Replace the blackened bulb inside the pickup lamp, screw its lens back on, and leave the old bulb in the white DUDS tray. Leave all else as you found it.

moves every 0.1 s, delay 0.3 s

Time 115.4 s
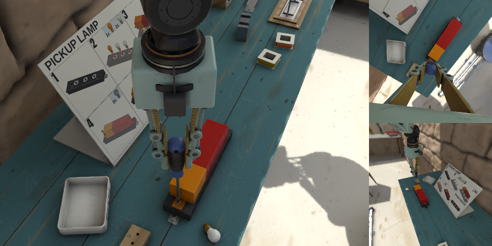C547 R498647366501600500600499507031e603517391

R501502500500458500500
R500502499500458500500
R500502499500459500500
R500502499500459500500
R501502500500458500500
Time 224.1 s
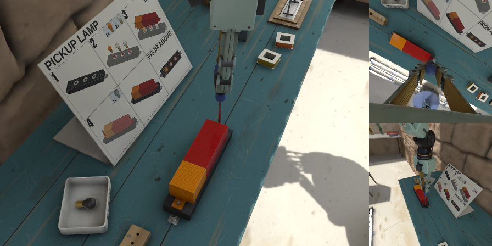C547 R524647420500600500512500599032e616489422

R501502500500541499500
R501502499500540499500
R501502499500540499500
R501502499500541499500
R501502500499541499500
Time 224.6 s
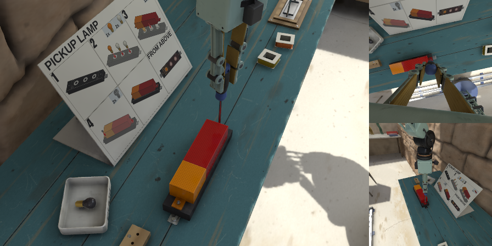C547 R524647421499600500578501563032e617489422

R500502500499540499500
R501502500499541499500
R501502499499541500500
R500502499499540499500
R500502499499540499500
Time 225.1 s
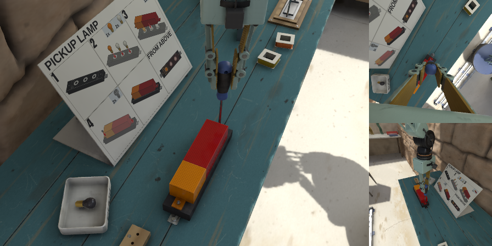C547 R524647421500600500600500491032e616489422

R500502499499541500500
R500502499499541500500
R500502499499541500500
R499502500499535500500
R500502500499520501500
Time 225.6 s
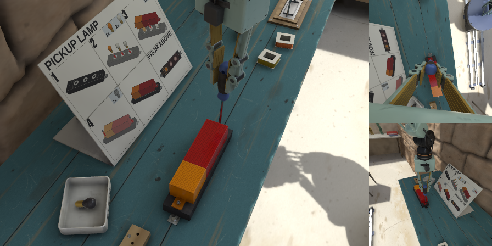C547 R524647420500600501566501424032e616489421

hold
hold
R500502499
R500501499
R500498500
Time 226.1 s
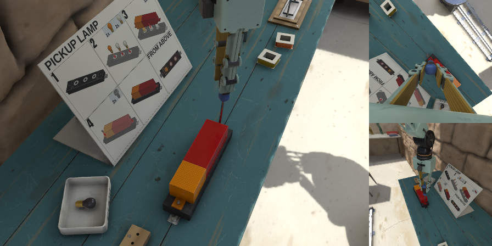C547 R524647421500600500522500402032e616489422

R500496501499494500500
R500496501499479500500
R500498500499466500500
R499500500500461500500
R499500500500460500500
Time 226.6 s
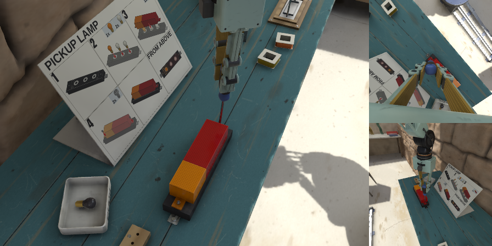C547 R524647421500600500525500403032e617489422

R500500500500460500500
R500500500500460500500
R500499500500459500500
R499499500500459500500
R500500500500460500500
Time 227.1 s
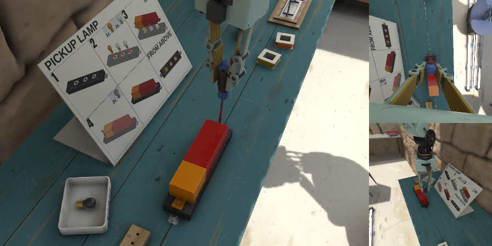C547 R524646421500600500582500443032e617489422

R500500500500460500500
R500500500500460500500
R500499500500459500500
R500500500500459500500
R500500500500460500500
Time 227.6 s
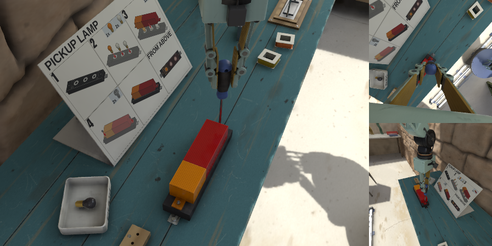C547 R524646421500600500599500515032e617489422

R500500499500460500500
R500499499500460500500
R500499500500459500500
R500500500500459500500
R500500500500459500500
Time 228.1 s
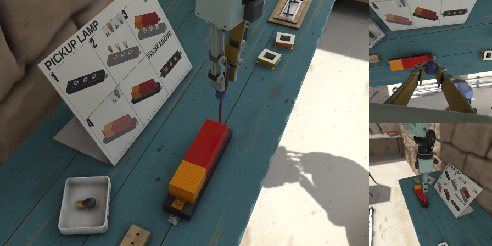C547 R524646421500600500561500579032e617489422

R500500499500460500500
R500499500500460500500
R500500500500459500500
R500500500500459500500
R500500500500460501500
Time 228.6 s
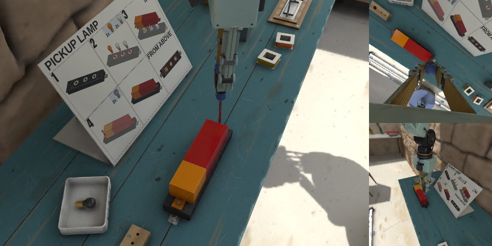C547 R524646420500600500488500599032e616489422

R500500500500460501500
R501499500500460500500
R501499500500460500500
R500500500500459500500
R500500500500459500500
